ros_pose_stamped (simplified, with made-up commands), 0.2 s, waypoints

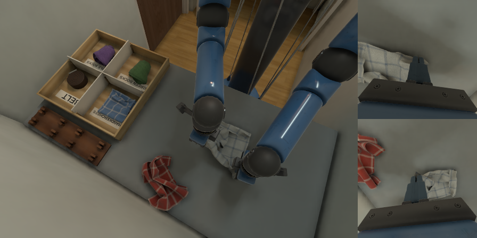R 488 -32 120, 0 0 -100, -100 0 0, 2. L 506 142 41, 0 0 -100, 99 14 0, 2. Base. Camera 664 9 731, -30 -22 -93, -50 86 -4
right_pose: {position: {x: 0.4876, y: -0.0324, z: 0.1197}, orientation: {x: -0.706, y: 0.708, z: -0.001, w: 0.002}}
right_gripper: {position: 0.0020}
left_pose: {position: {x: 0.5060, y: 0.1419, z: 0.0410}, orientation: {x: -0.656, y: -0.755, z: 0.002, w: 0.002}}
left_gripper: {position: 0.0016}
base: {forward: 0.0000, left: 0.0000, turn_left: 0.000}

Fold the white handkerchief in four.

right_pose: {position: {x: 0.4873, y: -0.0320, z: 0.1433}, orientation: {x: -0.706, y: 0.708, z: -0.001, w: 0.002}}
right_gripper: {position: 0.0000}
left_pose: {position: {x: 0.5060, y: 0.1422, z: 0.0645}, orientation: {x: -0.656, y: -0.755, z: 0.002, w: 0.002}}
left_gripper: {position: 0.0000}
base: {forward: 0.0000, left: -0.0001, turn_left: 0.000}
